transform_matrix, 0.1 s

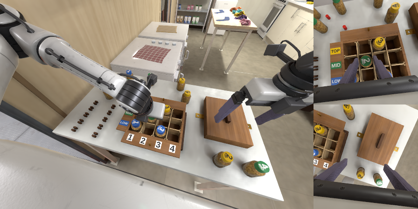R 397 -199 188, 11 2 -99, 21 -98 0, 128. L 400 112 87, 42 -1 -91, -1 -100 0, 51. Base. Head 15 51. Camera 143 20 502, 61 16 -78, 26 -97 0
right matrix: 0.973 0.205 0.106 0.397 0.204 -0.979 0.022 -0.199 0.108 0.001 -0.994 0.188; gripper: 0.128
left matrix: 0.910 -0.005 0.416 0.400 -0.003 -1.000 -0.006 0.112 0.416 0.004 -0.910 0.087; gripper: 0.051
base: 0.000 0.000 0.000
head: 0.260 0.892

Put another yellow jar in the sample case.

right matrix: 0.973 0.205 0.106 0.398 0.204 -0.979 0.022 -0.199 0.108 0.001 -0.994 0.188
left matrix: 0.907 -0.014 0.420 0.406 -0.012 -1.000 -0.008 0.110 0.420 0.003 -0.907 0.109
head: 0.259 0.891
